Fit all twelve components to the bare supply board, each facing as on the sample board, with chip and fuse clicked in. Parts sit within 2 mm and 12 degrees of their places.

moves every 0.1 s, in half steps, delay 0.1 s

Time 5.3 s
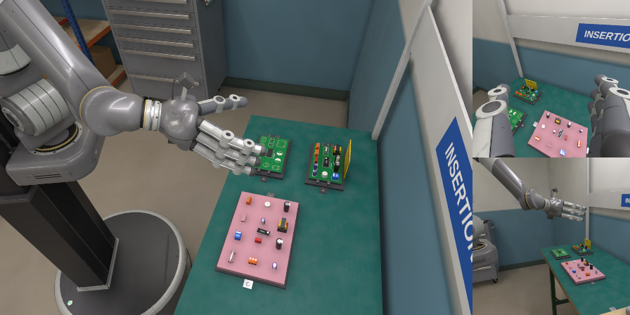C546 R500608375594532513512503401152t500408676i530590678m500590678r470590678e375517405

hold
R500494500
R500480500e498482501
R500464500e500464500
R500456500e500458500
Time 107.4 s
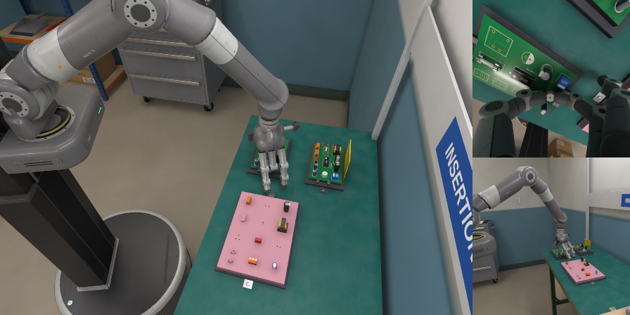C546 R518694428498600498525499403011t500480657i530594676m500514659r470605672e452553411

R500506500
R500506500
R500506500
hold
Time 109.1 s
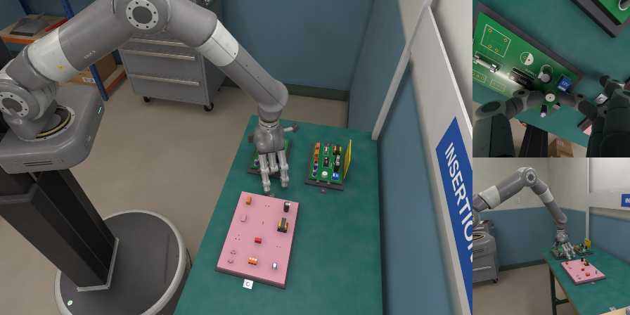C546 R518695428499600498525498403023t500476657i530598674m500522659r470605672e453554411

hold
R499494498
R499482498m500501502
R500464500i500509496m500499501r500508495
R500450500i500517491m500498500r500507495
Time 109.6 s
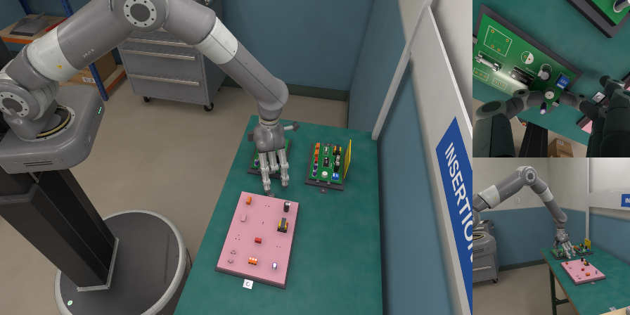C546 R518692427499600498525498403025t500476657i530598674m500524660r470606672e452553411

R500444500i500516491r500512491e480468492
R500448500t500500501i500515490e482472491
R500462500i500511491r500510492
R501476502i500508493r500508493
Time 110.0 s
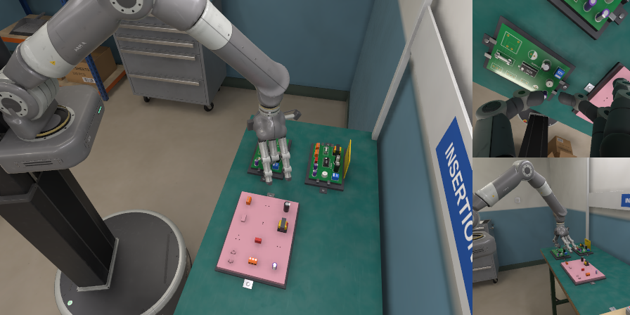C546 R518681427499600498525498403023t500476658i530618663m500523660r470618663e448546410

R501490502
R500496500i500503497
Ri500503497
Ri500503497
Ri500505496
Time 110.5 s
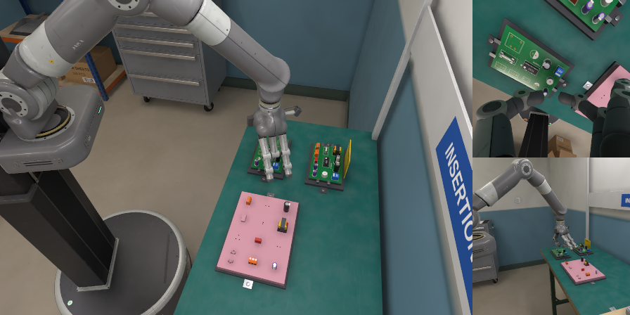C546 R518679428499600498525498403023t500476658i530618663m500522660r470624657e447545410

Rt500492508m500508507
Rt500474518i500505496m500528518
Rt500448520i500505496m500546519
Rt500446512m500553511
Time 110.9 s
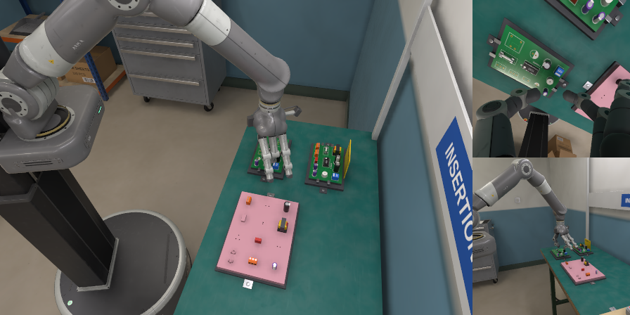C546 R518679428498600498525498403054t500462671i530622659m500539674r470624657e447545410

Rt500455501
Rm500524497
Rt500488496
Rt500495498
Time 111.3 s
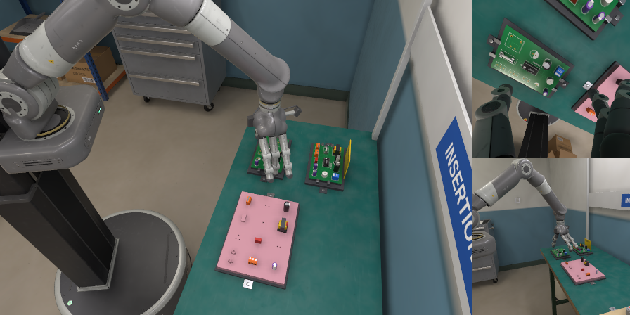C546 R518679428498600498525498403152t500410677i530623659m500587679r470624657e447545410

Rt500503499m500500498
Rt500505501m500490503
Rt500526508m500479506
Rt500531508m500479505
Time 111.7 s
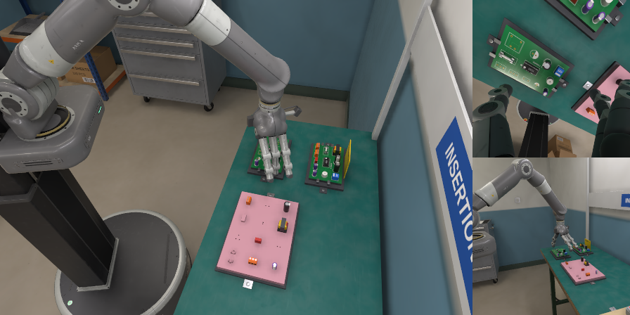C546 R518679428498600498525498403148t500413677i530623659m500584679r470624657e447545410

Rm500478504
Rt500517503m500478503
Rt500512500m500478501
Rt500509499m500480500
